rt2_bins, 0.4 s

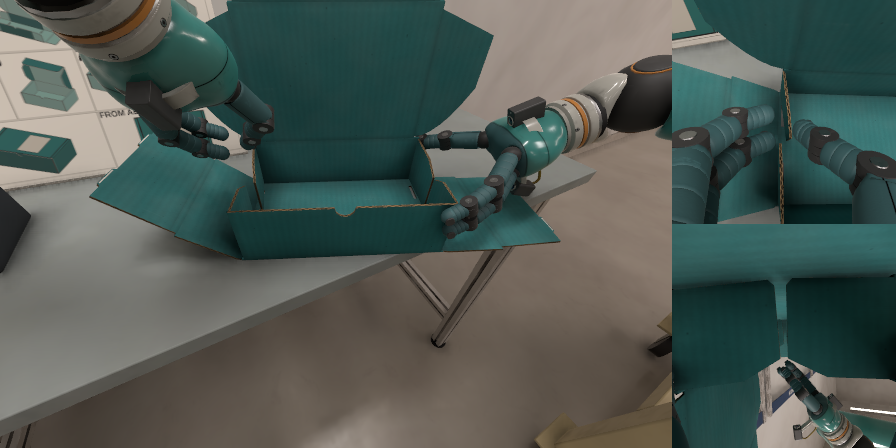R 471 -114 56, -6 91 -40, -100 -6 1, 126, tips 0 -84 139, 12 84 140, -12 86 139. L 459 114 113, 62 -1 -79, 2 -100 3, 13, tips 0 15 145, 12 -15 146, -12 -14 146. Base. Head 0 44. Camera 190 0 246, 72 0 -70, 0 -100 0

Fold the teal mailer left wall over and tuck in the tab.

0 128 128 128 128 128 128 0 128 122 125 128 132 126 128 132 126 135 174 151 76 140 127 227 128 128 128 128 128 128 128 128 128 128 128 128 128 128
